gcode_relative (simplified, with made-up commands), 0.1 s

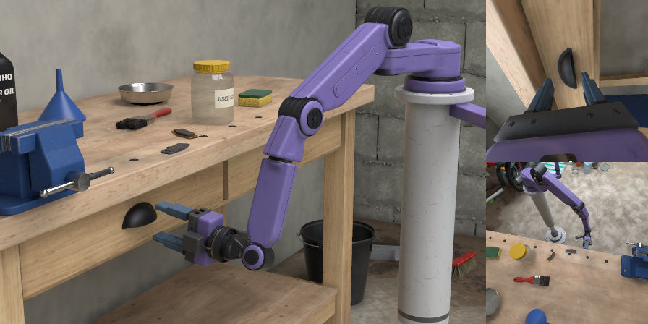R 598 69 761, 70 -70 15, 10 -11 -99, 54. Camera 796 1564 1266, -23 -94 -25, -97 24 -1

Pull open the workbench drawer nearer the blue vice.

G91 G1 X9.2 Y-9.4 Z2.5 A0.0 B0.0 C0.0 S50.0
